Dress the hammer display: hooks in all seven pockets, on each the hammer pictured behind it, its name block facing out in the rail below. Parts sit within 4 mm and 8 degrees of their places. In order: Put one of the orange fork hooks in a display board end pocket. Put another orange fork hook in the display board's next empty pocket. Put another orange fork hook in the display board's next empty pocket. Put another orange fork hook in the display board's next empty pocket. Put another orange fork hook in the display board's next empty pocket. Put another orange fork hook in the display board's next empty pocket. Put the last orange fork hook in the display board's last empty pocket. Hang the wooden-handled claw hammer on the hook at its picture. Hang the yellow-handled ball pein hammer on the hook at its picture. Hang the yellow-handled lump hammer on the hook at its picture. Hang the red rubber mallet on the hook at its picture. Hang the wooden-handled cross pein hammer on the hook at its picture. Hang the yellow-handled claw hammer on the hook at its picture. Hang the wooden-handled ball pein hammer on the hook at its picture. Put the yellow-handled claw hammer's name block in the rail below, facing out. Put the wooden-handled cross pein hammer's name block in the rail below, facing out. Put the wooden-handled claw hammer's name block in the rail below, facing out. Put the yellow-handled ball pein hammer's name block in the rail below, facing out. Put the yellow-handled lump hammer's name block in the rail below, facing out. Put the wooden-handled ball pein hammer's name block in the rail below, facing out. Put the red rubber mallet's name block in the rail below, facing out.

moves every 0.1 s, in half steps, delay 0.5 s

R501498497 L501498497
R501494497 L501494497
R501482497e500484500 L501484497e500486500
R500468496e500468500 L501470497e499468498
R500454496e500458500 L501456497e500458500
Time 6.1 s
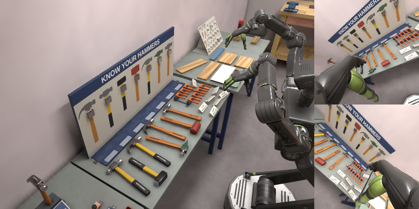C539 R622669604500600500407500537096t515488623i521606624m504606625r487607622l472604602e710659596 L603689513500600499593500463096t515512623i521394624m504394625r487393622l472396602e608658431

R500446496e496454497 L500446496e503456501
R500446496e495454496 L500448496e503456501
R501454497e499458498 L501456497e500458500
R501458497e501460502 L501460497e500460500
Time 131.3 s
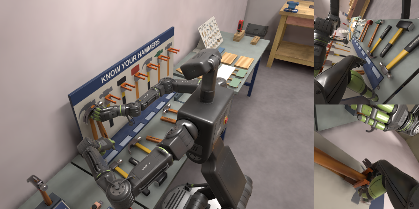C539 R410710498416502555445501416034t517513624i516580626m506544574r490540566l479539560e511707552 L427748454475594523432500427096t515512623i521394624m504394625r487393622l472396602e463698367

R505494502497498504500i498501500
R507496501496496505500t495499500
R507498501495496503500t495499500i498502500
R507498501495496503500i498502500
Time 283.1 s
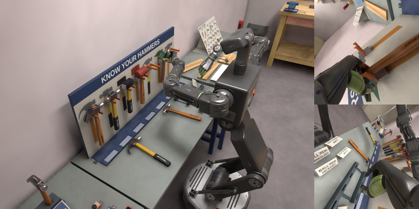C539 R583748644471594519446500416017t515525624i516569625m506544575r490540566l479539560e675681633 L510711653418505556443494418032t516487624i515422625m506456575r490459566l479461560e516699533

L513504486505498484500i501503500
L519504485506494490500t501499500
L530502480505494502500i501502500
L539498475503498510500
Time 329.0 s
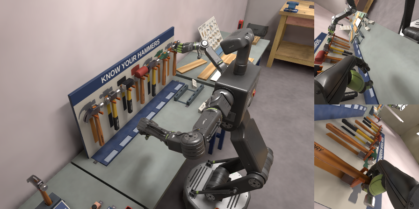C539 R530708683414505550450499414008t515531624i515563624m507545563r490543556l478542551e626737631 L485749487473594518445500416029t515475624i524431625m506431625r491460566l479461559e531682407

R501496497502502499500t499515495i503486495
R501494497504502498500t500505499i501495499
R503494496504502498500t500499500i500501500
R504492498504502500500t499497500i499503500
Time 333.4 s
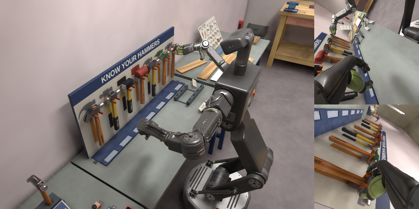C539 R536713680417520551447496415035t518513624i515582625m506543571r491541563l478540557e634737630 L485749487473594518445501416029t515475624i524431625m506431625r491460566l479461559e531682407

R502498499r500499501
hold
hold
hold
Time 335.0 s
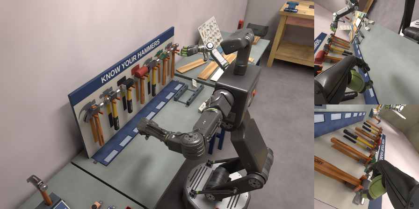C539 R541713676416514552447499415035t515513624i515581625m506543574r490540566l479539560e639740627 L485749487473594518445501416029t515475624i524431625m506431625r491460566l479461559e531682407

R512500492
R507498496
hold
R504498498
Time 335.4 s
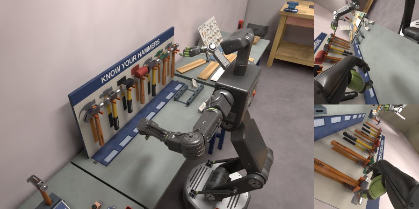C539 R547712673416514552447499415035t515513624i515581625m506543574r490540566l479539560e644742624 L485749487473594518445501416029t515475624i524431625m506431625r491460566l479461559e531682407

hold
hold
hold
R488500508i500499500
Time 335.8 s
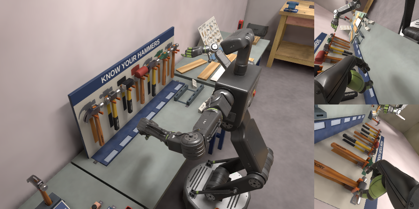C539 R549713672416514552447499415035t515513624i515581625m506543574r490540566l479539560e646742623 L485749487473594518445501416029t515475624i524431625m506431625r491460566l479461559e531682407

R475500517497500499500
R470498520
R470500520497500499500
R472500519496500497500
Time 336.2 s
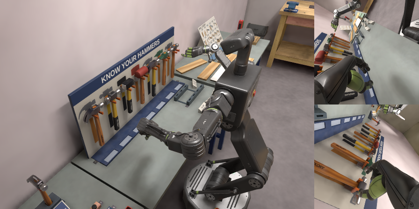C539 R549713671416514552447499415035t515513624i515581625m506543574r490540566l479539560e646742623 L485749487473594518445501416029t515475624i524431625m506431625r491460566l479461559e531682407

R471500517
R471498517497502499500
R471500517
R472498519
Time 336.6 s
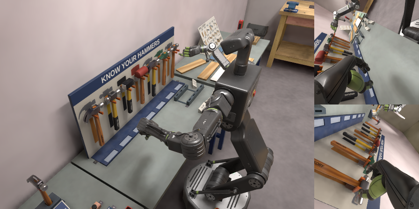C539 R543713676416516552447498415034t515513624i515581625m506543574r490540566l479539560e640740627 L485749487473594518445501416029t515475624i524431625m506431625r491460566l479461559e531682407

R473498518
R473498518
R477496516501500502500
R487494509505500506500
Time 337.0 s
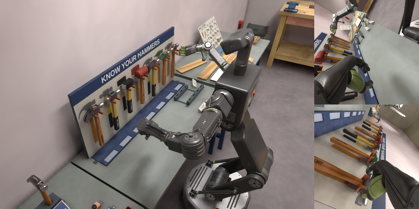C539 R536713680417518552446496416034t515513624i515581625m506543574r490540566l479539560e634738630 L485749487473594518445501416029t515475624i524431625m506431625r491460566l479461559e531682407

R496490502512500510500
R502486499513500511500
R504484498513500511500
R504484498510500511500t498500500
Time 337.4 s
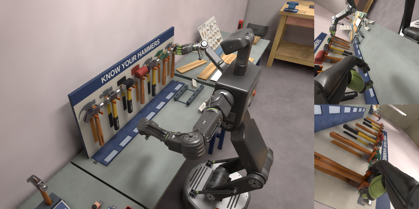C539 R530713684416518552447496416034t515513624i515581625m506543574r490540566l479539560e628736632 L485749487473594518445501416029t515475624i524431625m506431625r491460566l479461559e531682407

R504484498508502507500t496500500
R504486498505502504500t494500500
R504490498502500504500i498501500
Rt493499500
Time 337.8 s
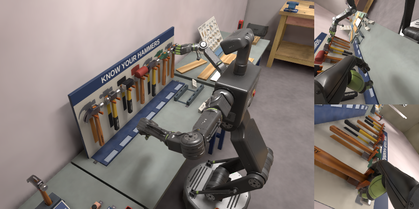C539 R529711684415507553447499415034t518513624i516580625m506543574r490540566l479539560e626738630 L485749487473594518445501416029t515475624i524431625m506431625r491460566l479461559e531682407

Rt493499500
Rt492499500i498502501
hold
Rt493498499i498502500
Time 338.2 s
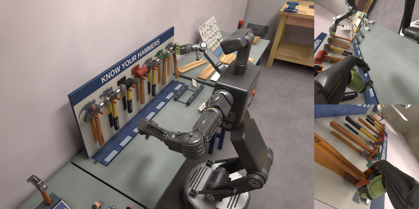C539 R529710684416502554446500416033t518514624i516580625m506543574r490540566l479539560e626739629 L485749487473594518445501416029t515475624i524431625m506431625r491460566l479461559e531681407

hold
hold
hold
hold
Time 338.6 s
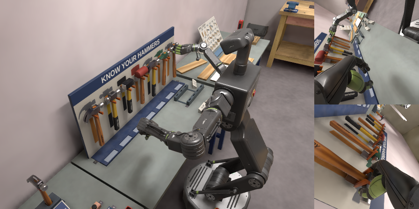C539 R529710684415502553447500415033t516514625i515580626m506543574r490540566l479539560e626739629 L485749487473594518445500416029t515475624i524431625m506431625r491460566l479461559e531681407

Rt495497500
hold
Ri498502499
Ri498503499
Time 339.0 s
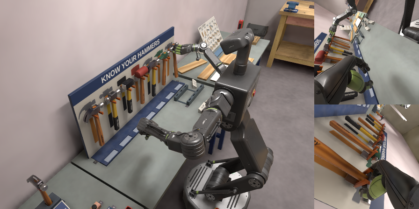C539 R529710684415502553447500415033t514514624i515580626m506543574r490540566l479539560e626739629 L485749487473594518445500416029t515475624i524431625m506431625r491460566l479461559e531681407

Rt496497500
R503494496500502500500i499504500
R503494496498504501500
Ri499504500
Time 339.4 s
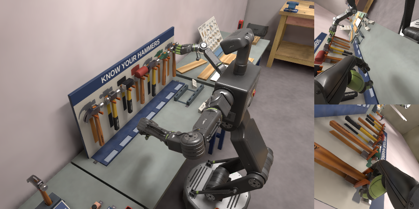C539 R529710684415502553447500415034t514513624i515580626m506543574r490540566l479539560e626739629 L485749487473594518445500416029t515475624i524431625m506431625r491460566l479461559e531681407

R502500499499502498500
R504504498495502496500t496496499i499504500
R504506495490500489500e513488511
R508502494484500486500
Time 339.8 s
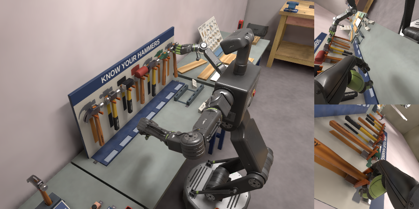C539 R529710684416502555445500416034t515513625i515580625m506543574r490540566l479539560e626739629 L485749487473594518445500416029t515475624i524431625m506431625r491460566l479461559e531681407

R511500494479500486500t496496500i499504500
R511500494480498488500
R512502494486496491500
R513506491495494496500t500498500
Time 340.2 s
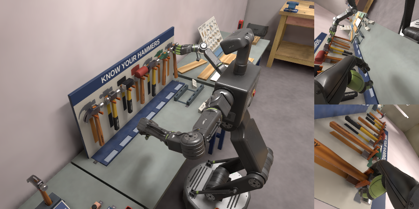C539 R530712684417508555445498417034t515513624i515581625m506543574r490540566l479539560e628738630 L485749487473594518445500416029t515475624i524431625m506431625r491460566l479461559e531682407

R523506484504496500500t503506500i500496500m500500499r500500499l500500499
R534502478510498502500t504509500i502491500m500500497r500500497l501500497
R539498475512500505500t503509500
R537496476513500507500t501498500i500502500m500500501r500500501l500500501
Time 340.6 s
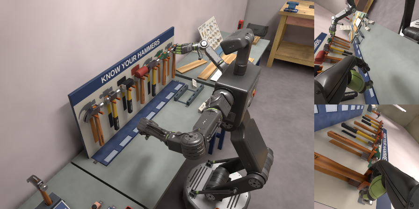C539 R532713683418522552445492417039t511510624i515583625m506543574r490540566l479539560e630735632 L485749487473594518445501416029t515475624i524431625m506431625r491460566l479461559e531682407

R526496484l500500502
R512496494
Rm500500501
R502498499
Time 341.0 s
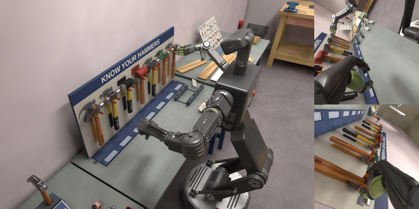C539 R538713679416518552447497416028t515517624i516577625m506544572r490540563l479539557e636738629 L485749487473594518445501416029t515475624i524431625m506431625r491460566l479461559e531682407

hold
hold
R502492499501500502500t500504500i500496500
R502486499504500503500t500512500i500488500
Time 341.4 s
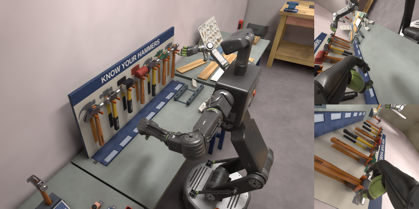C539 R541713677416515552447498415035t515512624i515581625m506543574r490540566l479539559e639740628 L485749487473594518445501416029t515475624i524431625m506431625r491460566l479461559e531682407

R500484500t500512500i500488500
R500484500503500501500t500503500i500499500
R500486500503500501500t501504499i501495499m500500499r500500499l500500499
R502486499t500503500i500496500m499500500r500500501l500500501
R502484499503500501500m500500501r500500501l500500501
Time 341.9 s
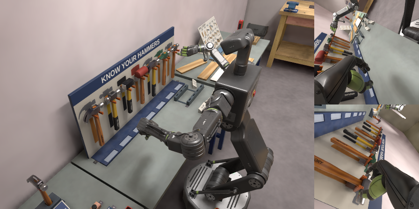C539 R541712677416514553447498415032t515514624i515579625m506543574r490540566l479539559e639740628 L485749487473594518445501416029t515475624i524431625m506431625r491460566l479461559e531682407

R500484500504500503500t500500501i500499500m500500501
R492490506t500506499i500494499m500500499r500500498l501500499
R483496511t500501500i500499500m500501500r500501500l501500500
R485498510r500501500
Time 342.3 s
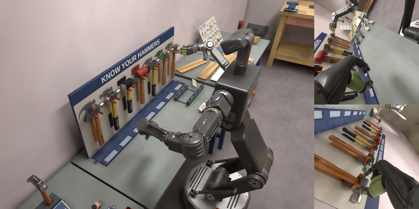C539 R540709677416512553447500415019t515523624i515570625m506543574r490540565l479539559e638739629 L485749487473594518445501416029t515475624i524431625m506431625r491460566l479461559e531682407

R492498506m500500501r500500501
R496498505
R495498503
R496498502
